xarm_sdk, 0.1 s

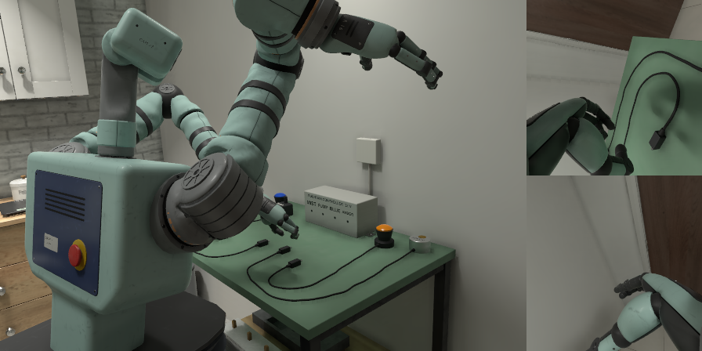R 226 -445 434, 86 -6 -51, -19 -96 -21, 81, tips 13 -10 103, 18 89 104, 3 90 105. L 401 -126 79, 54 -16 -83, 19 98 -6, 15, tips 14 -20 90, 14 -58 92, 5 -37 63. Base. Camera -306 -647 424, 75 62 -22, 63 -78 -6
right.set_servo_cartesian([226.1, -444.5, 433.9, -157.9, -56.6, -29.8])
right.set_gripper_position(850)
right.move_thumb(12.6, -10.3, 103.3)
right.move_index(17.8, 89.0, 104.3)
right.move_middle(3.4, 89.6, 105.3)
left.set_servo_cartesian([400.9, -125.9, 78.6, -175.5, 33.8, 171.7])
left.set_gripper_position(158)
left.move_thumb(13.8, -19.9, 90.4)
left.move_index(14.0, -58.3, 91.7)
left.move_middle(5.4, -36.6, 62.8)
base.move(0.0, 0.0, 0.0)

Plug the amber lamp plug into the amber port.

right.set_servo_cartesian([226.0, -444.6, 433.8, -157.9, -56.6, -29.8])
left.set_servo_cartesian([402.3, -126.4, 66.3, -179.8, 35.8, 166.8])
left.set_gripper_position(157)
left.move_index(14.0, -58.2, 91.7)
left.move_middle(5.6, -36.9, 62.7)
